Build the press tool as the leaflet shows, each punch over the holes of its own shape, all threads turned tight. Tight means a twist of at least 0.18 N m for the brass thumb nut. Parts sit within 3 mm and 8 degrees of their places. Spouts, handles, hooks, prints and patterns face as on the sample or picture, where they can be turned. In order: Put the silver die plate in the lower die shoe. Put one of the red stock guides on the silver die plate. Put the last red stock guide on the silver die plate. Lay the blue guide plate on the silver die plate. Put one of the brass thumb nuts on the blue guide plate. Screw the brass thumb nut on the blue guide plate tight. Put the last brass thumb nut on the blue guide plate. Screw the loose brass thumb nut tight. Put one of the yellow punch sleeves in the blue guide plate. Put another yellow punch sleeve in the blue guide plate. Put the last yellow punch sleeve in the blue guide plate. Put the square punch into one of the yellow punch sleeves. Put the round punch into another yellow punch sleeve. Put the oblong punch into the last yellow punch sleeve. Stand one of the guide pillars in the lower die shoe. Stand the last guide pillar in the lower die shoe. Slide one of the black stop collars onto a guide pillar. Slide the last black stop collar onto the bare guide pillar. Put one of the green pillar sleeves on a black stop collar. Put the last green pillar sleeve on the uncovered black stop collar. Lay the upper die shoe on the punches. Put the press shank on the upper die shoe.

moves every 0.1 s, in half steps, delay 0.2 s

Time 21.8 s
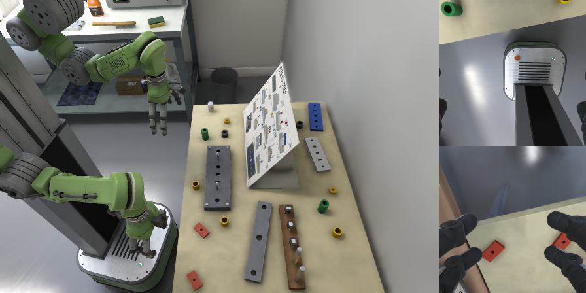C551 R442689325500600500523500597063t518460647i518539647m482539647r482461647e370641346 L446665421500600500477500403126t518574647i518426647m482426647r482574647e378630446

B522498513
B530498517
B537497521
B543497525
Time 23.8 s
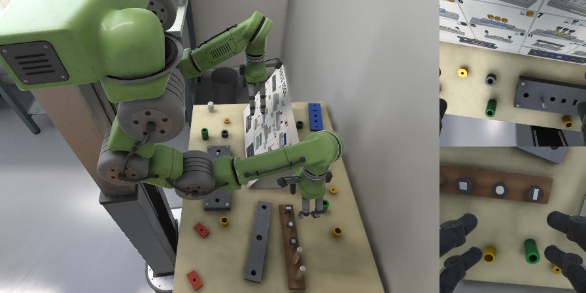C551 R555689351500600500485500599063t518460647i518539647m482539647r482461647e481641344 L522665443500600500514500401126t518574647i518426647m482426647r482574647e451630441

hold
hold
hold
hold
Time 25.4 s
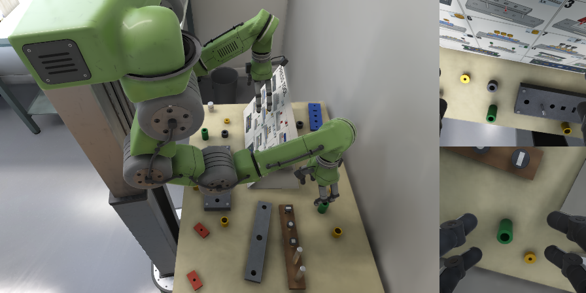C551 R564692364499600499461500592063t518460647i518539647m482539647r482461647e491641348 L525665444500600500516500401126t518574647i518426647m482426647r482574647e453630441

R533534615503428499500
R530534617503428499500
R530536617503430499500
R534536613503430499500
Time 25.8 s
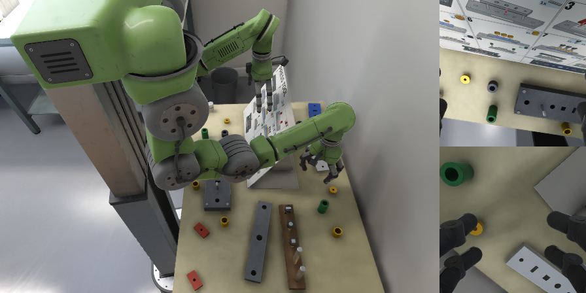C551 R573700388499600499421500561063t518460647i518539647m482539647r482461647e503641357 L525665444500600500516500401126t518574647i518426647m482426647r482574647e453630441

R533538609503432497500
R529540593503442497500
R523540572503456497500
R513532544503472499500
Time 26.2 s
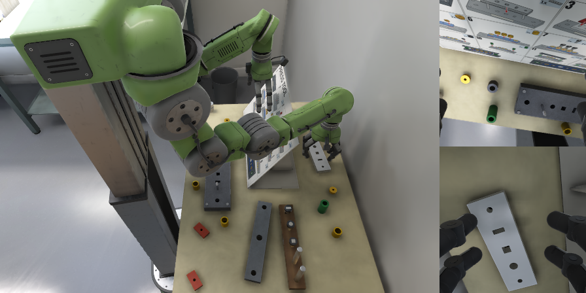C551 R581710415499600499400499508063t518460647i518539647m482539647r482461647e519634375 L525665444500600500516500401126t518574647i518426647m482426647r482574647e453630441

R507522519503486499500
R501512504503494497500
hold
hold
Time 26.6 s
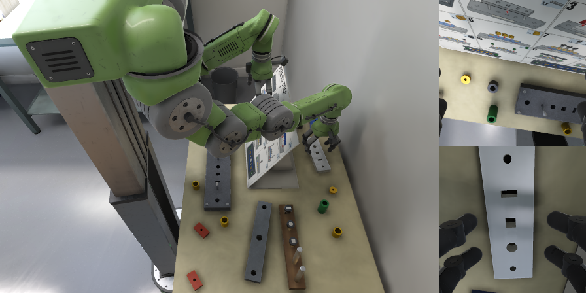C551 R584716424499600499401499490063t518460647i518539647m482539647r482461647e524630381 L525665445500600500516500401126t518574647i518426647m482426647r482574647e453630441

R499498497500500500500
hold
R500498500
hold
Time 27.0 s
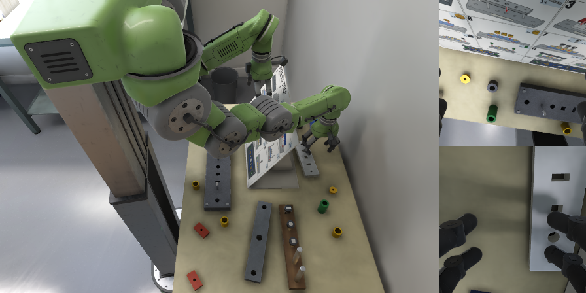C551 R584717424500600500401500489063t518460647i518539647m482539647r482461647e524631381 L525665444500600500516500401126t518574647i518426647m482426647r482574647e453630441

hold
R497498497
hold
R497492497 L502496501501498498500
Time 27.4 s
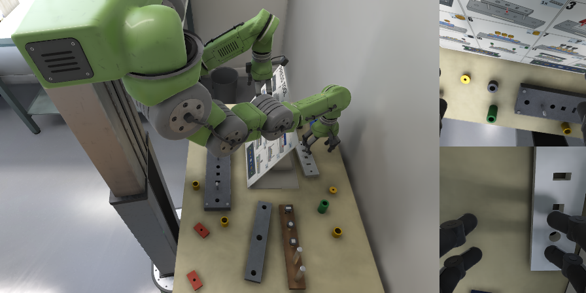C551 R584717424500600500401500489063t518460647i518539647m482539647r482461647e524631381 L525665444500600500516500401126t518574647i518426647m482426647r482574647e453630441

R494480498499500502500 L508488507502492494500
R492466498499502504500 L519474519504484489500
R490452497501502504500 L532460531504474480500
R491452495501500504500 L546448540504466474500
